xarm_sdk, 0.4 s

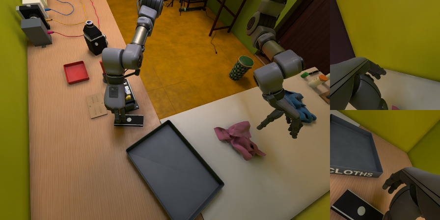R 551 -344 108, 1 0 -100, 99 14 1, 74, tips 15 2 124, 25 91 125, 5 92 126, -11 40 66, -27 38 59. L 583 275 210, 49 10 -87, -16 -97 -20, 96, tips 15 12 123, 26 -105 124, 5 -106 125, -16 -106 122, -40 -102 103. Base. Camera 845 -187 694, -49 4 -87, -12 99 11
right.set_servo_cartesian([551.4, -344.0, 108.1, 179.3, -0.1, 98.0])
right.set_gripper_position(659)
right.move_thumb(15.1, 2.0, 124.4)
right.move_index(24.6, 91.4, 125.3)
right.move_middle(5.0, 91.6, 125.7)
right.move_ring(-11.3, 40.2, 65.8)
right.move_little(-27.0, 37.6, 59.5)
left.set_servo_cartesian([583.1, 275.4, 209.6, -167.1, -27.1, -15.2])
left.set_gripper_position(850)
left.move_thumb(15.0, 12.0, 123.1)
left.move_index(25.9, -105.4, 124.4)
left.move_middle(5.0, -106.2, 125.3)
left.move_ring(-16.1, -106.4, 121.7)
left.move_little(-39.7, -102.0, 103.2)
base.move(0.0, 0.0, 0.0)

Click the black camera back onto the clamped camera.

right.set_servo_cartesian([551.4, -326.5, 40.5, 178.6, -0.1, 97.5])
right.move_thumb(15.3, 2.1, 124.4)
right.move_index(24.6, 91.5, 125.3)
right.move_middle(5.0, 91.8, 125.7)
right.move_ring(-11.4, 40.2, 65.9)
right.move_little(-27.3, 37.3, 59.0)
left.set_servo_cartesian([583.1, 275.4, 209.6, -167.2, -27.1, -15.2])
base.move(-0.1, -0.2, 0.0)
